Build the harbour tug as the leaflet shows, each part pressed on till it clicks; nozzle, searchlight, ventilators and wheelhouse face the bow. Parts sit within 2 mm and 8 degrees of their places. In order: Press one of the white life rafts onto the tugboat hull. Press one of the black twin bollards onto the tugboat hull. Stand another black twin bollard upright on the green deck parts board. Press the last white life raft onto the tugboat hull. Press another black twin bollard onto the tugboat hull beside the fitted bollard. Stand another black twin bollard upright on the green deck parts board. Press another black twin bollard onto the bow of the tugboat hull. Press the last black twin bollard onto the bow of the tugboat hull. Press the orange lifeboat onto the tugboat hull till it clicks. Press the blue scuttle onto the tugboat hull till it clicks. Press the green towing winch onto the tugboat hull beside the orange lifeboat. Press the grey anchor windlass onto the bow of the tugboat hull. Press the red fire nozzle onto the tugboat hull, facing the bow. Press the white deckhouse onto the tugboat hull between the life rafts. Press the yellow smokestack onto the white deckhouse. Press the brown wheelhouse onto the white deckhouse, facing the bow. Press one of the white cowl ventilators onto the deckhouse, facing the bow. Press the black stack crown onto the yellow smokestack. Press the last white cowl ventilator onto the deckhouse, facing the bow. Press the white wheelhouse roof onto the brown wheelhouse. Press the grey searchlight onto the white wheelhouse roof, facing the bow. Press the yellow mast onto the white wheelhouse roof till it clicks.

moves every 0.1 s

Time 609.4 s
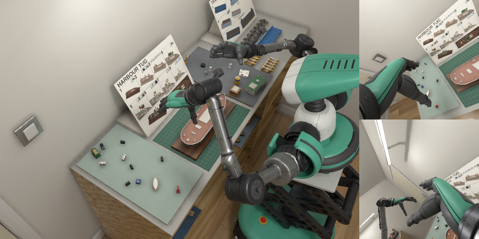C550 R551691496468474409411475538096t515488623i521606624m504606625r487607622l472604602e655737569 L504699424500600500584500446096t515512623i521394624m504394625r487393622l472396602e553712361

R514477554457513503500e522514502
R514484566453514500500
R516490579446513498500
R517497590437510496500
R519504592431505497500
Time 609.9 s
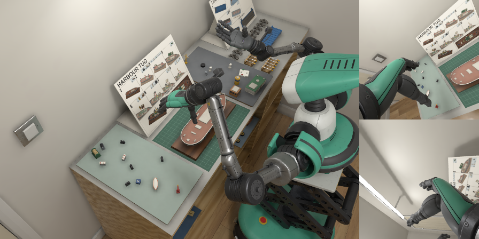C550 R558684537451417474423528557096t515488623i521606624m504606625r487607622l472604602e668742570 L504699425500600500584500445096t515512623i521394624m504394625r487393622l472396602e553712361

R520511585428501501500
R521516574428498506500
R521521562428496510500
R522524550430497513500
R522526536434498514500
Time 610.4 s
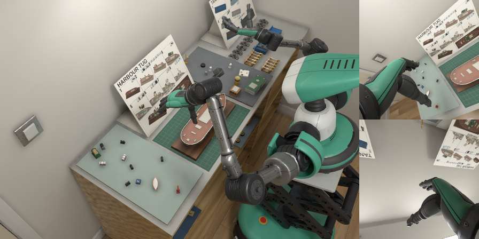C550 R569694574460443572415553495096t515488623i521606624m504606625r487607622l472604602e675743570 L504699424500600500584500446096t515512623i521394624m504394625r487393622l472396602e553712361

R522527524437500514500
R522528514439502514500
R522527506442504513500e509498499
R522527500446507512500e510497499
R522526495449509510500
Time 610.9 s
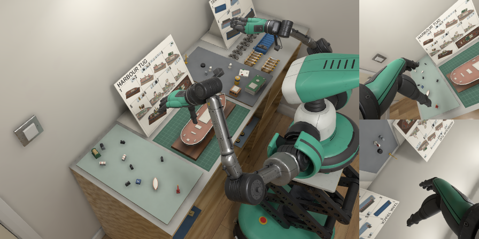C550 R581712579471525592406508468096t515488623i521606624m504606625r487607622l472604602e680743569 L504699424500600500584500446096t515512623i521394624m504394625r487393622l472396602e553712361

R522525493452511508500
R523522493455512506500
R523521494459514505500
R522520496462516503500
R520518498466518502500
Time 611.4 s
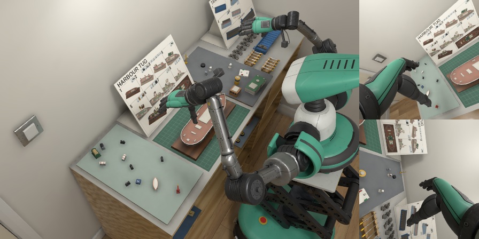C550 R593725575484581557401483497096t515488623i521606624m504606625r487607622l472604602e686742568 L504699424500600500584500445096t515512623i521394624m504394625r487393622l472396602e553712361

R519516499470518501500
R518515500473518500500
R517513501476518500500
R515511502479517499500
R514510502482516499500
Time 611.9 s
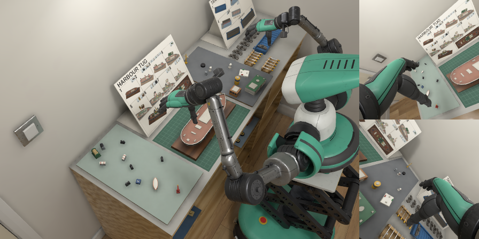C550 R602733574496598520407489534096t515488623i521606624m504606625r487607622l472604602e691741566 L504699424500600500584500446096t515512623i521394624m504394625r487393622l472396602e553712361

R512508502485514499500
R510507502488513499500
R509505502490511499500
R507504501492508499500
R505502500494506499500
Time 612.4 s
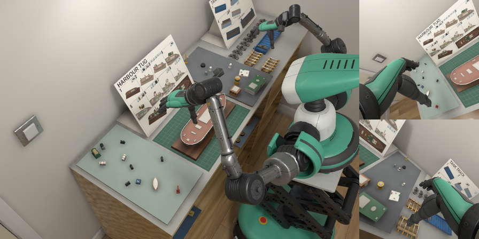C550 R606736574500600502415499553096t515488623i521606624m504606625r487607622l472604602e695739565 L504699424500600500584500446096t515512623i521394624m504394625r487393622l472396602e553712361

R503501500
hold
R501500500500501500500
R500500500
hold
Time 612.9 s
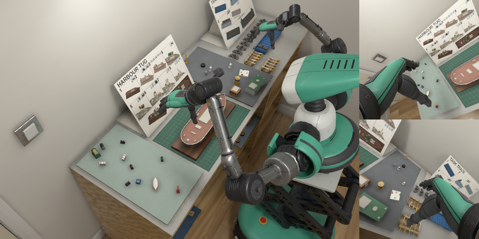C550 R607737574500600500417500555096t515488623i521606624m504606625r487607622l472604602e695739565 L504699424500600500584500446096t515512623i521394624m504394625r487393622l472396602e553712361

hold
B502504500
B507515500
B513528500
B519540500
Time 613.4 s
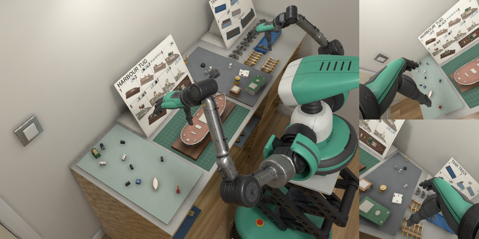C550 R601737570500600500417500555096t515488623i521606624m504606625r487607622l472604602e690739562 L498699421500600500584500445096t515512623i521394624m504394625r487393622l472396602e548712358

B523550501
B526556501
B527557501
B526555500
B523551500
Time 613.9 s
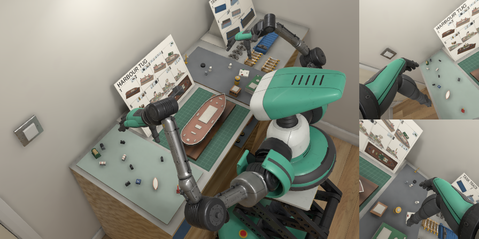C550 R573737553501600500417500555096t515488623i521606624m504606625r487607622l472604602e664739546 L470700403500600500584500446096t515512623i521394624m504394625r487393622l472396602e523712342

B519542500
B514531501
B508517501
hold
hold
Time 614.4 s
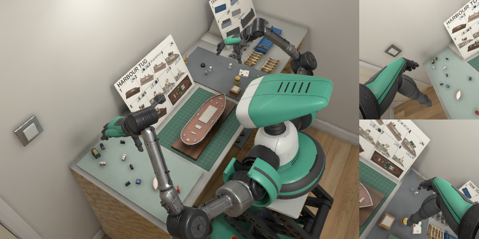C550 R563737547501600500416500555096t515488623i521606624m504606625r487607622l472604602e651739538 L461699397501600500584500446096t515512623i521394624m504394625r487393622l472396602e510712334

hold
hold
hold
hold
hold
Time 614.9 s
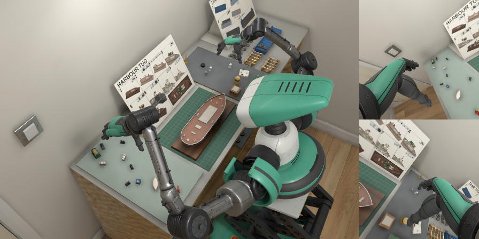C550 R563737547500600500416500555096t515488623i521606624m504606625r487607622l472604602e651739538 L461699397500600500584500446096t515512623i521394624m504394625r487393622l472396602e510712334

hold
hold
hold
R500499500
R501496500 L500501500
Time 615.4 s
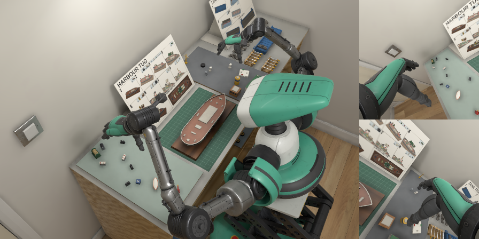C550 R563737547500600500416500555096t515488623i521606624m504606625r487607622l472604602e651739538 L461699397500600500584500446096t515512623i521394624m504394625r487393622l472396602e510712334

R501490499e497496500 Le503496495
R501485499e498491499 L500501500e506491492
R501481499501500501500e499486498 Le508487489
R501483499e498487498 Le507489490
R500481499500500500500e497485498 Le508487490
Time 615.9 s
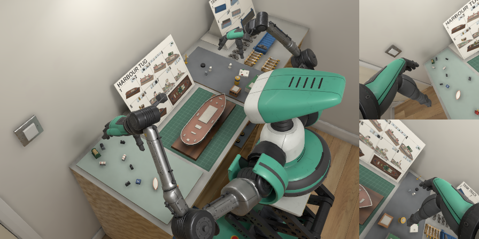C550 R564728547499600501416499555096t515488623i521606624m504606625r487607622l472604602e650735538 L461699397500600500584500446096t515512623i521394624m504394625r487393622l472396602e513708330

R499483500e496486498 L500501500e508487490
R499486501e496488498 L500500500e507488492
R499489501e497491499 L501499500e506490494
R499495501e496496500 L501499500e503494496
Re496501500 L500499500
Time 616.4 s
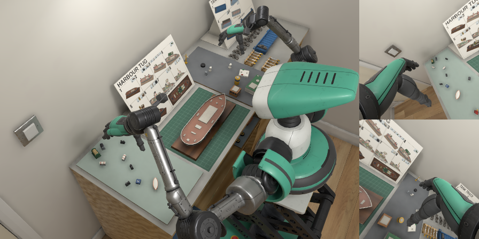C550 R563723547500600500416500555096t515488623i521606624m504606625r487607622l472604602e648729537 L461699397500600500584500446096t515512623i521394624m504394625r487393622l472396602e516703326

hold
hold
R501499499500500500500
hold
R500499500
Li499500500m500508500r500503501
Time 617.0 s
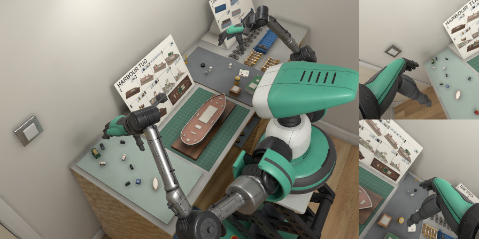C550 R563723547500600500416500555096t515488623i521606624m504606625r487607622l472604602e647730537 L461699397500600500584500446096t515512623i521394624m504394625r487393622l472396602e516703326

Li497500500m500530494r500525500l501510505
Li495500500m501553474r501555484l504540505
Li495500500m502551453r502559458l507562484
Lm502530457r502538446l506552457
Lr502513462l503525456
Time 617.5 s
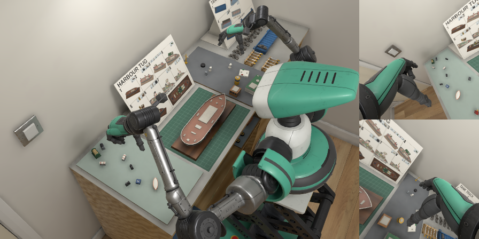C550 R563723547500600500416500555096t515488623i521606624m504606625r487607622l472604602e647730537 L461699397500600500584500446072t515512623i515395624m506455578r489460575l479462577e516703326

Ll500503473
Lm500501498r500500496l500500493
Ll501500498
Ri499500500m500491500r500498500 Ll501500498
Ri497500500m500470494r500475500l501490505
Ri495500500m501447474r501445484l504460505
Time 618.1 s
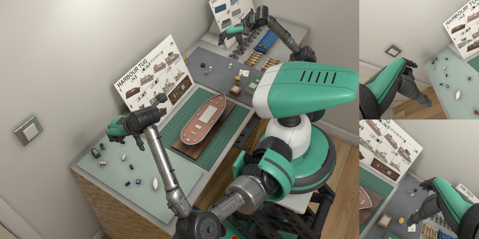C550 R563723547500600500416500555096t515488623i521606624m504601625r488605622l472604602e647730537 L461699397500600500584500446072t515512623i515395624m506457574r490460566l479462561e516703326

Ri495500500m502449453r502441459l507438484 Ll500499499
Rm502470457r502462446l506448457
Rr501487462l503475456
Rr501498484l500497473
Rr501500496l500500493
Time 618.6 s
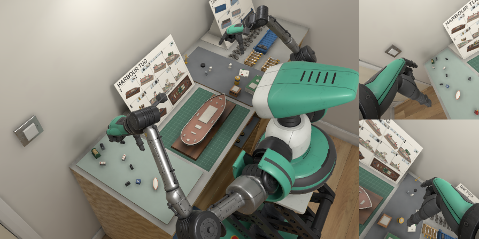C550 R563723547500600500416500555072t515488623i515605624m506544575r490540568l478538564e647730537 L461699397500600500584500446072t515512623i515395624m506457574r490460566l479461560e516703326

Rm500500499l501500498 L500501500t500497501i500508502
Rl501500498 L499509501t500492502i500514502
L497520502500498500500t500489501i500516501
L489534507500495500500t500489501i500512500
Rl500501499 L481544513500492500500t500490500i500510500
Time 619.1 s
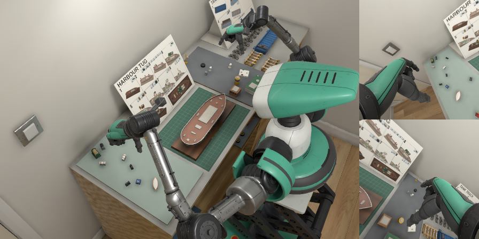C550 R563723547500600500416500555072t515488623i515605624m506544574r491540566l479538560e647730537 L459707398500600500586500449052t515501625i515412625m506457574r490460566l479461560e516705325

L471551520500489500500t500490500i500512500
L465552526501487500500t500490500i500511500
L461552528501486500500t500490500i500505500e484495522
L459550529500485501500t500491500i500503500
L459549528500484501500t500497500
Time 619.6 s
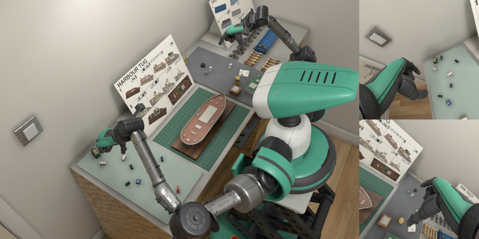C550 R563723547500600500416500555072t515488623i515605624m506544574r491540566l479539560e647730537 L441733410501600500595499469031t515487625i515424626m506457574r490460566l479461560e510706333

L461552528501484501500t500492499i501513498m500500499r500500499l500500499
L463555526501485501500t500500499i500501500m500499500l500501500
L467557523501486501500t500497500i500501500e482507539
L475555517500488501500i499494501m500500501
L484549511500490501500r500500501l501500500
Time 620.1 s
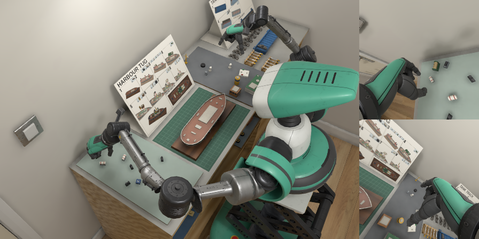C550 R563723547500600500416500555072t515488623i515605624m506544574r491540566l479539560e647729537 L423760422501600500600499494025t515482625i515428625m506456574r490460566l478462560e500708352

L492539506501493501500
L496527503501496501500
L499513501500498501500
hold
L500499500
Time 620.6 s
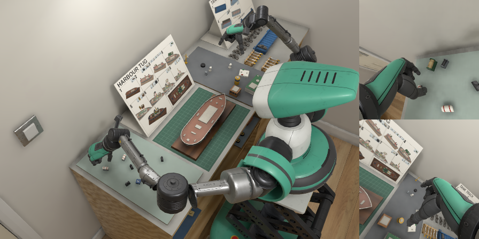C550 R563723547500600500416500555072t515488623i515605624m506544574r491540566l479539560e647730537 L421773424500600501600500501026t515481625i515426626m506457575r490460566l479461560e498713357

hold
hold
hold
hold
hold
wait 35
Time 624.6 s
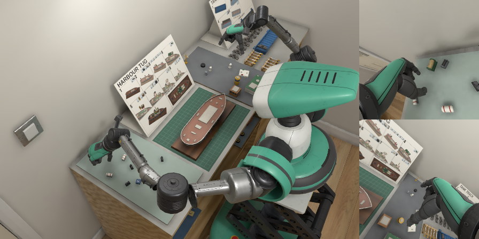C550 R563723547500600500416500555072t515488623i515605624m506544574r491540566l479539560e647730537 L421773424500600501600500501026t515481625i515426626m506457575r490460566l479461560e498713357

L504495495
L509490488500502500500
L516491476501508501500e511497465
L521497468501513500500e517501454
L520504470500512500500
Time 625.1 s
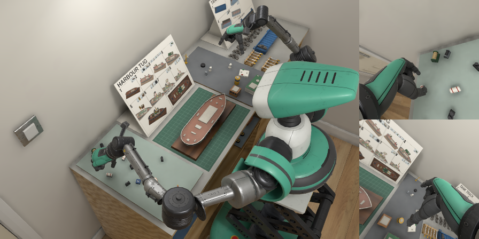C550 R563723547500600500416500555072t515488623i515605624m506544574r491540566l479539560e647730537 L427770416499600501600501492025t515481625i515425626m506457575r490460566l479461560e503712344

L514508480500509500500
L507506491
L502503497
hold
hold
hold
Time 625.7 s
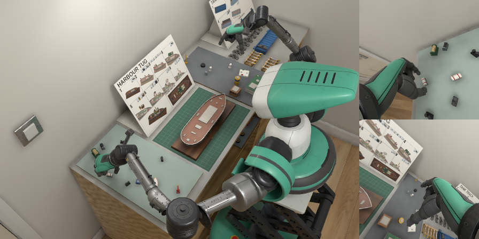C550 R563723547500600500416500555072t515488623i515605624m506544574r491540566l479539560e647730537 L430773410499600501599501484025t515481625i515425626m506457575r490460566l479461560e506714337

L499504499500500499500t500494500i500506500
L498509498
L498513499t500494500i500507500
L499513499t500495500i500507500
L499510499499500500500t499495500i500507500
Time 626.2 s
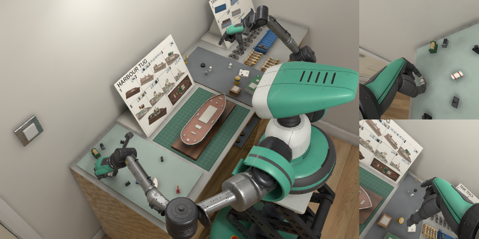C550 R563723547500600500416500555072t515488623i515605624m506544574r491540566l479539560e647730537 L429778410500600501599500484014t515474625i515434626m506457575r490460566l479461560e505715338

L499507499t499495500i500507500
L500504500500500500500t500496499i501506499
Lt501487496i502514495m500500497r500500498l500499498
Lt503478492i504522491r500500497l500500497
Lt503474491i504523490m500500497l501500497
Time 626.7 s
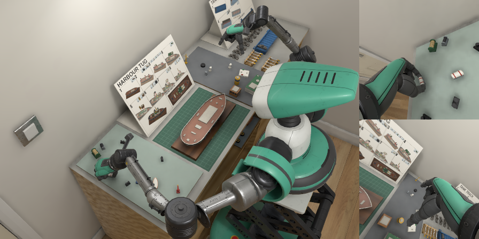C550 R563723547500600500416500555072t515488623i515605624m506544574r491540566l479539560e647730537 L429779410500600501599500484010t515472624i516438625m506457572r490460564l479461558e505716338

Lt503474491i504523491m500500497r500500497l501500497
Lm500500497r500500497
Lm500500497l500500498
Lm500500497r500500497l500500498
hold
L502493502500501500500m500500497r500499497l500499498
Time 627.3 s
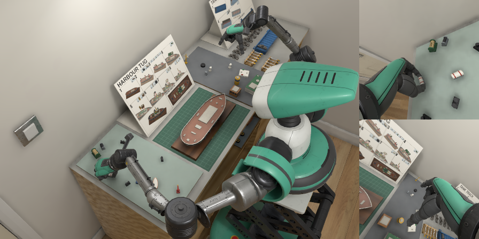C550 R563723547500600500416500555072t515488623i515605624m506544574r491540566l479539560e647730537 L429779410500600501599500484010t515472624i515437625m506456568r490460560l479461554e505716338

L505484504500502500500
L516475512500508500500m500500497r500499498l500499498
L529472521500516500500e505491493
L542473532500523500500
L550477538500528500500m500499498r500499499l500499499
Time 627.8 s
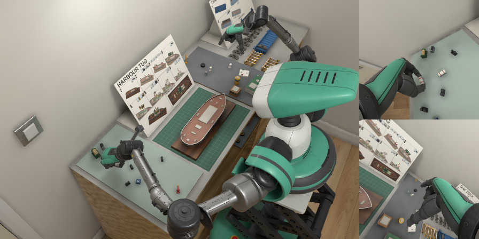C550 R563722547500600500416500555072t515488623i515605624m506544574r491540566l479539560e647729537 L440768418500600501593500464010t515472624i515437625m507456564r490459557l478460552e507713336

L553483541500531500500
L553486541500533500500
L552490540500533499500r499499499l500499500e496494507
L551491539500533499500e494493512
L550493539500533499500e492493517
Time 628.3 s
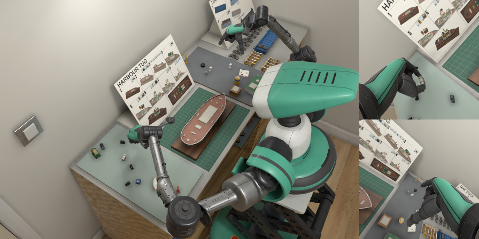C550 R563723547500600500416500555072t515488623i515605624m506544574r491540566l479539560e647730537 L466761439500600499560500420011t515472624i515437625m507455562r490458556l478458551e506711338

L550494539501533499500e491496519
L551495539501533499500e490494523
L551496539501533499500
L551497540500533499500
L552499541500533499500
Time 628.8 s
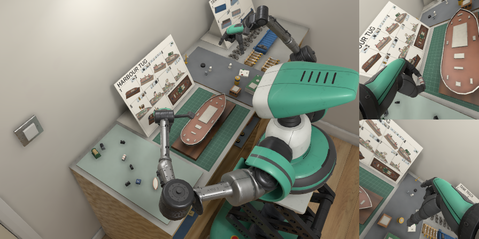C550 R563723547500600500416500555072t515488623i515605624m506544574r491540566l479539560e647730537 L489759457500600499512499401011t515472624i515437625m507455562r490458556l478458551e500708351

L554500542501532499500e489501547
L555501542501531499500e492501550
L551503539501528500500e495504550
L545504535501524500500e498506546
L534508526501517499500e500507536
